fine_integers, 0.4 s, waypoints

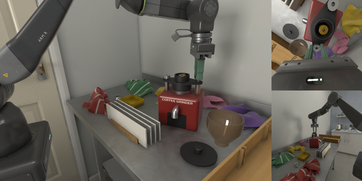R 735 -70 212, 0 0 -100, 44 90 0, 25. Base. Camera 306 -564 396, 31 88 -35, 93 -36 -7
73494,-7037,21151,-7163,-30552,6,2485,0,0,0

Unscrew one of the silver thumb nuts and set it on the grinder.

73180,-7192,23293,-8889,-30128,-58,1567,10,1,0
